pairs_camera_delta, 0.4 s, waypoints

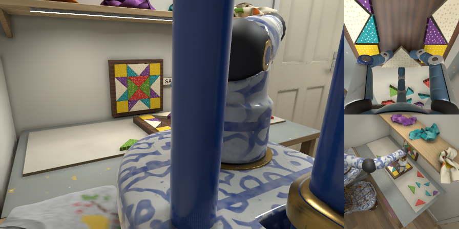R 80 -15 989, -2 96 29, 0 -29 96, 42, tips 0 -29 146, 24 14 147, -26 15 146. Base. Camera 339, 2 -96 -29

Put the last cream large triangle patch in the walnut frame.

position x=-1 y=+2 z=+0 rotation rx=-0.1 ry=-0.1 rz=-0.5 grip=-15 thumb thumb_x=+0 thumb_y=+5 thumb_z=-2 index index_x=-5 index_y=-2 index_z=-2 middle middle_x=+6 middle_y=-4 middle_z=-2
